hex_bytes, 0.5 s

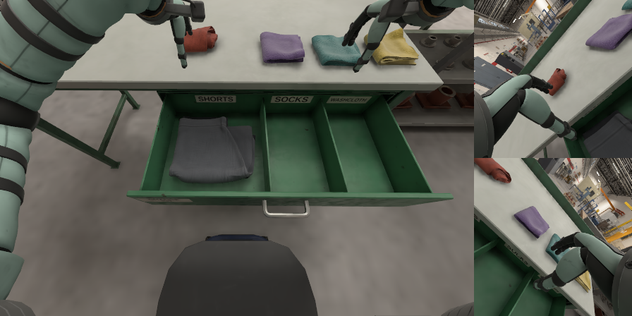R 252 214 351, 0 100 8, -1 -8 100, 65, tips 12 0 105, 18 78 106, 3 79 106. L -119 222 389, 0 99 14, 0 14 -99, 81, tips 13 11 103, 18 -89 104, 3 -89 105. Base. Head 0 45. Camera 550, 0 91 42, 100 0 0

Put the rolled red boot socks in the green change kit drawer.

7EB80180780080080030880080080080080080080080080081B7FB7FE80080080000080080080080080080080080080085C2C47E9800800
